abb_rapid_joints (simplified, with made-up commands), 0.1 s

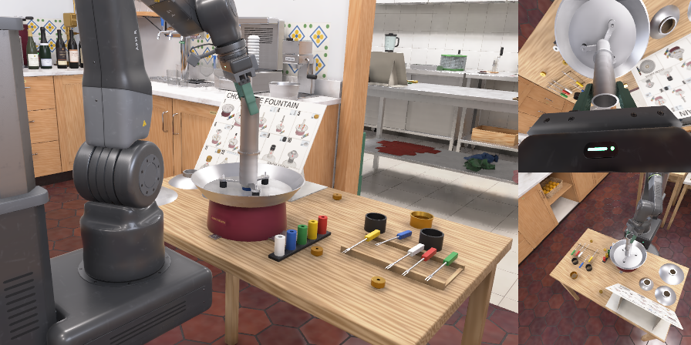R joints -25 3 106 -19 61 64, 426 32 1055, 29 -18 -94, 51 86 0, 44. Torso joints 399. Base. Camera -366 -697 1219, 72 63 -29, 67 -75 3
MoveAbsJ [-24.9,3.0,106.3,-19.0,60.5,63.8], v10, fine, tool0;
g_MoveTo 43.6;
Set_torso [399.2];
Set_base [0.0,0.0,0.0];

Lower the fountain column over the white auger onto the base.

MoveAbsJ [-25.0,3.2,106.8,-19.2,60.0,64.2], v30, fine, tool0;
g_MoveTo 33.4;
Set_base [0.2,0.1,0.0];
